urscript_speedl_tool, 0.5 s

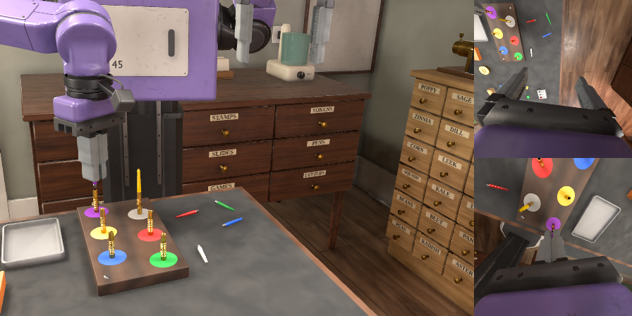R -210 289 668, 0 100 0, -53 0 -85, 4. L 63 88 633, 0 100 0, 97 0 22, 94. Camera 1179, 2 36 93, 100 -5 0

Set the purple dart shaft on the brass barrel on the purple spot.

speedl(in_tool([0.001, 0.000, 0.012, 0.00, -0.01, -0.55]), a=5) # right
rq_move(255) # right
speedl(in_tool([0.000, 0.000, 0.000, 0.00, 0.00, 0.00]), a=5) # left
rq_move(0) # left
